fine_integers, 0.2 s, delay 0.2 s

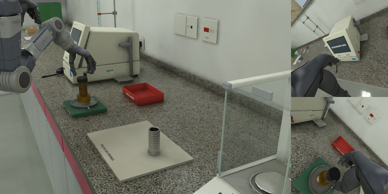R 444 -193 178, -1 0 -100, 90 -44 -1, 52, tips 15 17 124, 21 82 126, 4 86 125, -12 86 122, -26 84 111. L 492 142 370, 0 0 -100, -100 0 0, 96, tips 15 12 123, 21 -106 124, 4 -106 125, -13 -107 122, -28 -104 102. Base. Camera -598 -1092 550, 82 45 -35, 48 -88 -1
44369,-19292,17760,-26587,-16656,80,5219,1519,1680,12441,2095,8236,12576,407,8561,12541,-1242,8631,12171,-2643,8399,11056,49221,14186,37002,22204,-22222,-46,9600,1505,1198,12309,2110,-10566,12423,401,-10620,12530,-1254,-10691,12154,-2814,-10437,10222,0,0,0

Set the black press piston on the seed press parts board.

44399,-19300,15798,-26585,-16670,-39,4269,1452,2006,12476,2100,7500,12576,408,7339,12541,-1242,7429,12172,-2782,7846,10909,49207,14180,37009,22214,-22231,-31,9600,1505,1198,12309,2110,-10566,12423,401,-10620,12530,-1254,-10691,12154,-2814,-10437,10222,10,-1,1
